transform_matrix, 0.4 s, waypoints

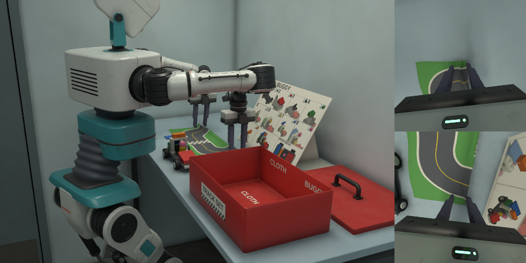R 477 -179 803, 0 0 -100, 93 -36 0, 40. L 620 183 806, 8 19 -98, 93 -37 0, 40. Base. Camera -698 -1193 1375, 65 69 -30, 73 -69 -1
right matrix: 0.364 0.931 -0.002 0.477 0.931 -0.364 0.000 -0.179 -0.001 -0.002 -1.000 0.803; gripper: 0.040
left matrix: 0.362 0.929 0.082 0.620 0.908 -0.371 0.193 0.183 0.210 0.004 -0.978 0.806; gripper: 0.040
base: 0.000 0.000 0.000

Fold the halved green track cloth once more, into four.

right matrix: 0.364 0.931 -0.001 0.511 0.931 -0.364 0.000 -0.191 -0.001 0.000 -1.000 0.824
left matrix: 0.361 0.929 0.082 0.653 0.908 -0.371 0.194 0.170 0.210 0.005 -0.978 0.825
